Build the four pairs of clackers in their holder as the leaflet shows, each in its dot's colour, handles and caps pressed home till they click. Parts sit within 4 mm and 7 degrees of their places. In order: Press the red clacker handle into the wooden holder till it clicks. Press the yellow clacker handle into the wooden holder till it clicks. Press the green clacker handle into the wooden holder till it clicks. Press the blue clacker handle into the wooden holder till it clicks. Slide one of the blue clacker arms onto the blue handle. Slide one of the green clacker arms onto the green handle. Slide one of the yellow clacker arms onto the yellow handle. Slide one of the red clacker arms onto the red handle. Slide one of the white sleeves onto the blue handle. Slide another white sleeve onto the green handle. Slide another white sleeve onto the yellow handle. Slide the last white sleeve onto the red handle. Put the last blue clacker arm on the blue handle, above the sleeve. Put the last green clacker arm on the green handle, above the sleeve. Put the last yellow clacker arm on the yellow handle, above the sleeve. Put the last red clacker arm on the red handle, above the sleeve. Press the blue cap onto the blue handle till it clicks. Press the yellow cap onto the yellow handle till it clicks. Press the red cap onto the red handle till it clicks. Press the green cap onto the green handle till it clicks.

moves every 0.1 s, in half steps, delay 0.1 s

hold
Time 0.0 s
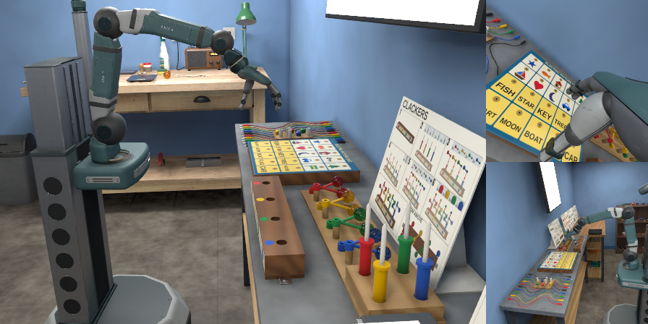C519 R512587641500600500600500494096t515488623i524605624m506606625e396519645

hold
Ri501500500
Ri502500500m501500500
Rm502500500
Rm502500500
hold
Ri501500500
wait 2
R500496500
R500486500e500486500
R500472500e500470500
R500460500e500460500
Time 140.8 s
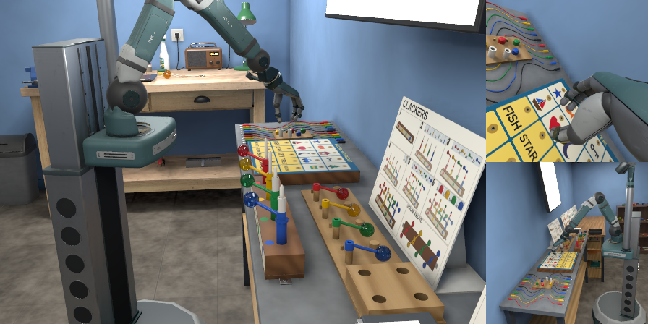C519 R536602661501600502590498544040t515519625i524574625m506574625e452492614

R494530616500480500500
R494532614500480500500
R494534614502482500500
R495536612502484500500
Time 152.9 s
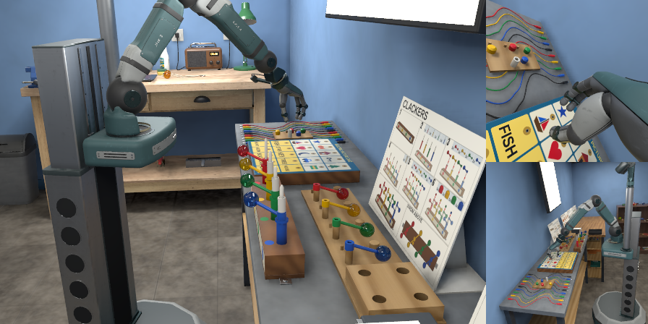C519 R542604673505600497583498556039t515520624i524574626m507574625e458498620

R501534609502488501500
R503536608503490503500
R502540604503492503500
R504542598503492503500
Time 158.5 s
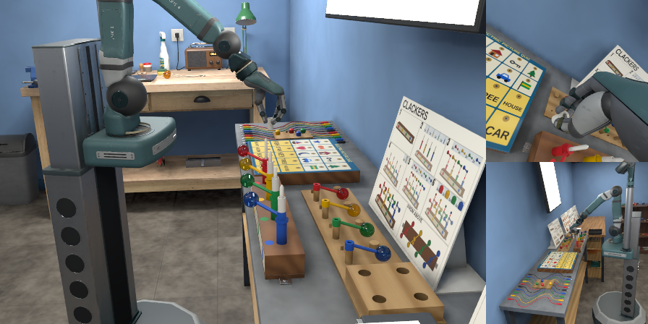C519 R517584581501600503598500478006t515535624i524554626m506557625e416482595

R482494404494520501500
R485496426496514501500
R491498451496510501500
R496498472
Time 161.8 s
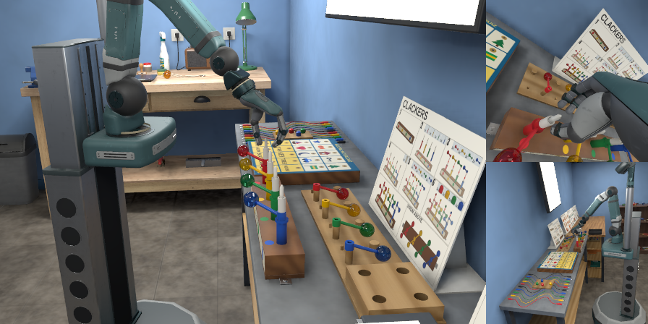C519 R516593558499600497594500466038t515519625i526573626m506572625e426483591

R552514406501518498500
R553516401500516498500m501502500
R555518401500514498500
R557520402497512497500
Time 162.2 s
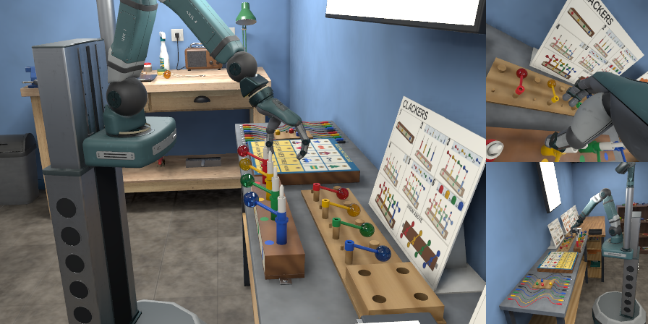C519 R527595540499600499589501455065t515507625i524586625m506586625e440487582

R560520404497510497500
R560520406499510496500
R561522408500510498500
R561526408500508498500
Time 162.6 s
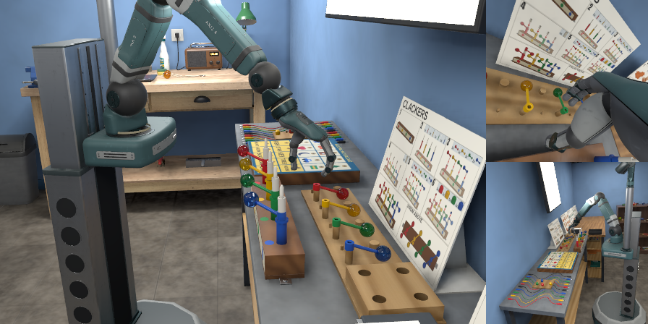C519 R540600520500600499585500447065t515507625i524586625m507586625e454495571

R563526407497508497500
R563528409497506497500
R561530410498506499500
R561532410500506498500
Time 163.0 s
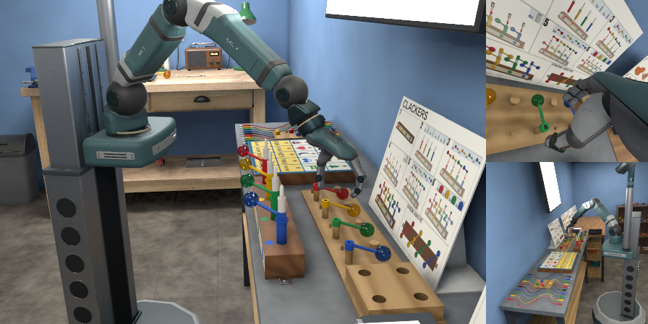C519 R553605501500600499582499443065t515507625i524586625m507586625e466508559

R560536412500506498500
R555536417500506500500
R549534427
R535526447500504498500
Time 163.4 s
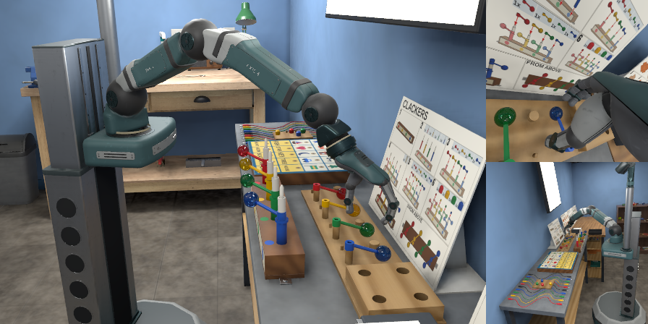C519 R566612482499600500579500439065t515507625i524586625m507586625e476529548

R521518466
R508508484
hold
hold
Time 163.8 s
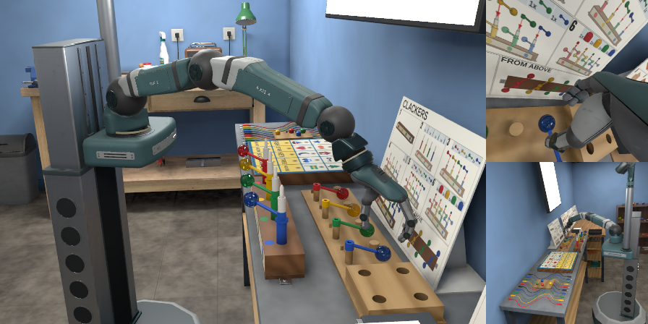C519 R571617474499600500578500438065t515507625i524586625m507586625e479543544

hold
R502506500t500504500i500494500m500495500
R502516500
R502528500t500504500i500494500m500495500
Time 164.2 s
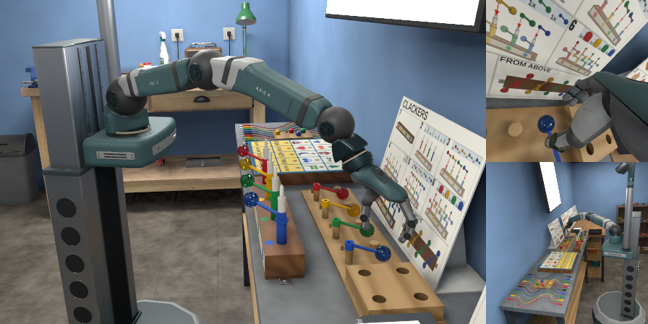C519 R571617474500600499578500438063t515507625i524585625m507586625e479543544

R500536500t500504500i500495500m500495500
R500542500t500504500i500495500m500495500
R500542500t500504500i500495500m500495500
R500532500t500504500i500495500m500495500
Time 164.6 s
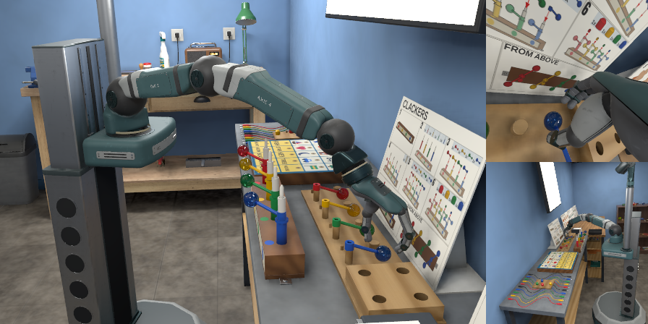C519 R571624474500600499578500438051t515512625i524578625m507579625e480547543

R500522502t500504500i500496500m500495500
Rt500504500i500496500m500495500
R500502500t500505500i500496500m500495500
Rt500505500i500496500m500495500
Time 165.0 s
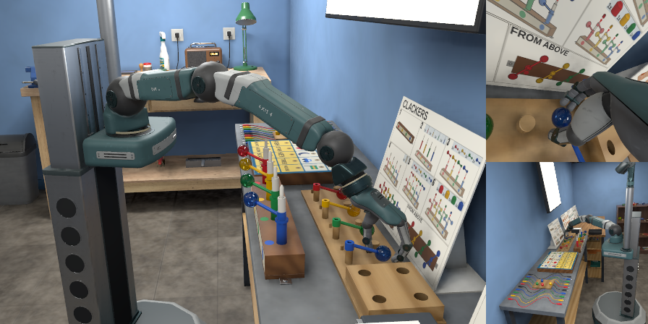C519 R571629474500600499578500438041t515517625i524573625m507573625e481550543

Rt500505500i500496500m500495500
Rt500505500i500496500m500495500
Rt500505500i500496500m500495500
Rt500501500i500496501m500499500
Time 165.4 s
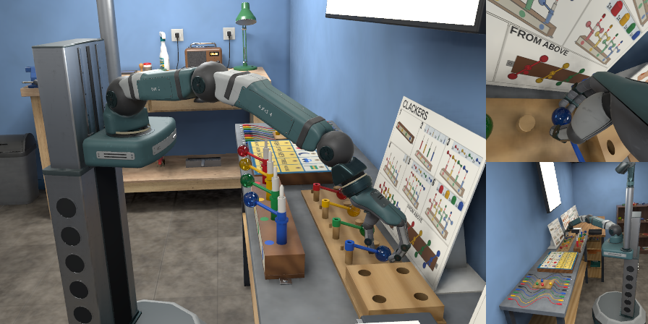C519 R571629474500600499578500438031t515522625i524568625m507567626e481550543

Rt500506499i500499500m500497499
Rt501517496i499494498m499492497
R500498500t502528492i498489496m499487495
R500488500t503530490i498487496m499485494
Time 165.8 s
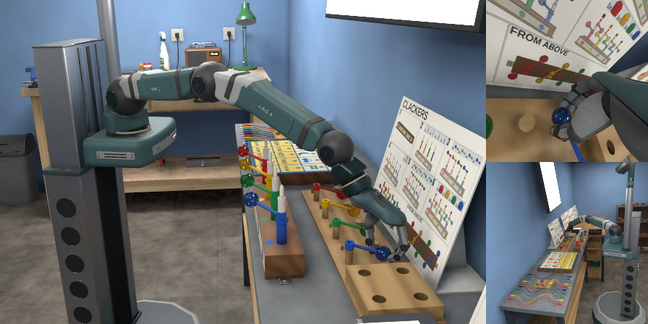C519 R571629474500600499578500438028t515524625i524566625m506566626e481550543

R500474500t502530490i498486496m499484494
R496458499500500502500
R487444499m500484493
R469430497503504503500i498486495
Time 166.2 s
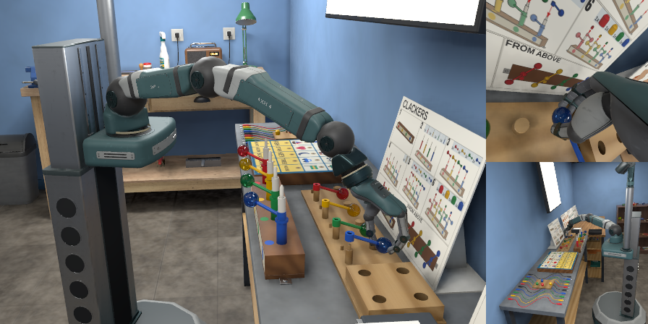C519 R571623474499600500578500438026t515525624i524566625m505566626e480547543

R448422498505506505500
R434422497503506505500
R427424496501504506500
R423426495
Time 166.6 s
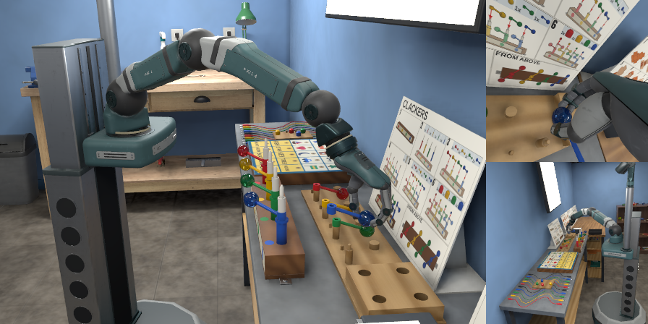C519 R559607474497600501576503435026t515524625i524565625m507565626e474531545

R421430498499504504500
R422444502498508499500
R427458505496510493500
R443476503496512491500
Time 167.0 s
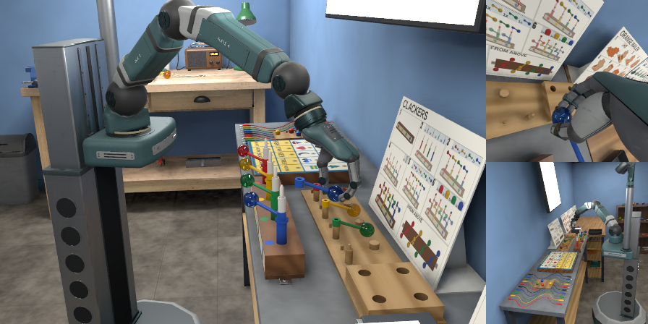C519 R543594474497600500573502432026t515524625i524565625m507565626e463514549

R463490500498512490500
R482498500501508496500
hold
hold
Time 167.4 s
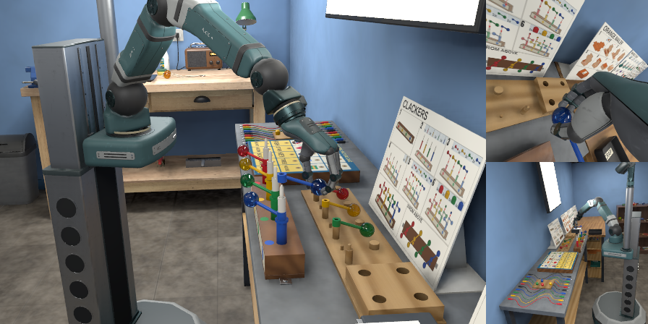C519 R536591474503600499568497427026t515524625i524565625m507565626e456506553

hold
R498506500496498499500
R499510502493496497500
R500512502
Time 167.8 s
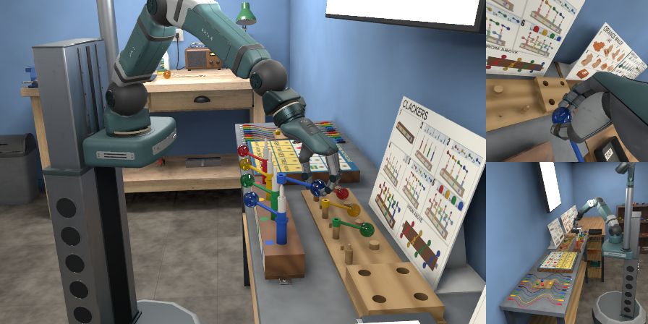C519 R536592474503600497569496428026t515524625i524565625m507565626e456506553

R500512500
R500514500
R500516500
R500518500
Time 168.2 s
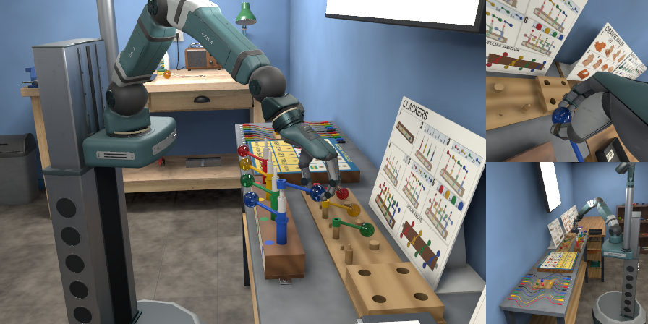C519 R536595474504600496569495428026t515524625i524565625m507565626e457506553

R500520500
R500518500
R500516500
R500510500
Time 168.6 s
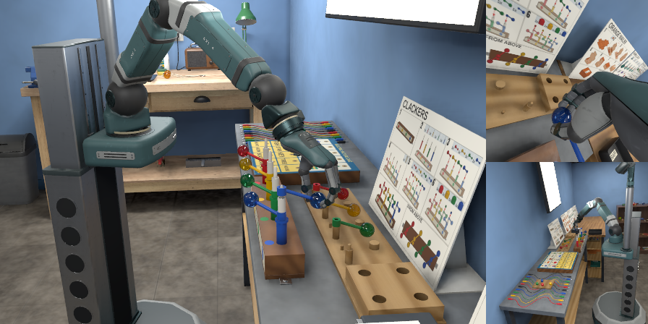C519 R536599474504600496569495428026t515524625i524565625m507565626e458507552

hold
hold
R498506500500502498500t502527491i499488496m499487494
R495512497501504498500t501520494i499491498m499490496
R494510491507512494500t500516496i499493498m499492497
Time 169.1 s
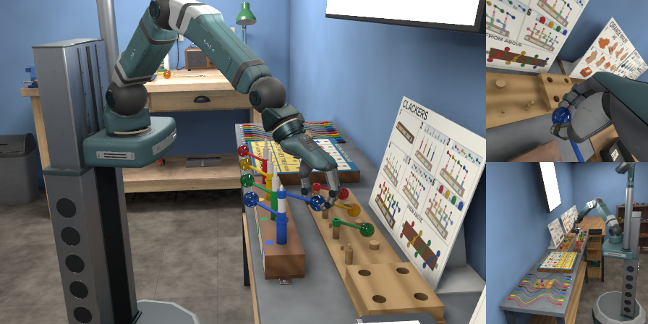C519 R536600474504600496569494428026t515524625i524565625m507565625e458508551

R495504487510522489500t500513497i499495499m500493498
R491502479514532482500t500510498i499495499m500493498
R488502474517540477500t500508498i499496499m500494498
R485504473519542477500t500507499m500494498
